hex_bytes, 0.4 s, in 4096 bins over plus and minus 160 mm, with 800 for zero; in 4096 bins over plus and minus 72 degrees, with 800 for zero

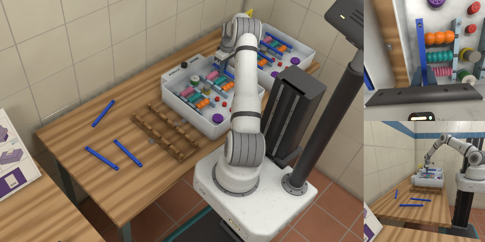R 277 1164 1372, 0 100 -1, -71 -1 -70, 13. Base. Camera 1255, 5 75 66, 100 -7 0

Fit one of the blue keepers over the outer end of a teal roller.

8017F4828800800800FFF800800800
